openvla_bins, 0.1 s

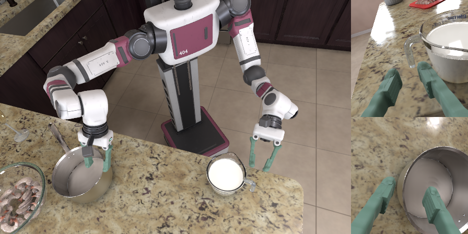R -240 144 679, -12 86 50, -97 -20 10, 40. L 258 147 675, -33 92 -19, -91 -26 33, 24. Camera 739, -13 -57 -81

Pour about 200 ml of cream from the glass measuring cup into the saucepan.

128 128 128 128 128 128 103 128 128 128 128 128 128 62
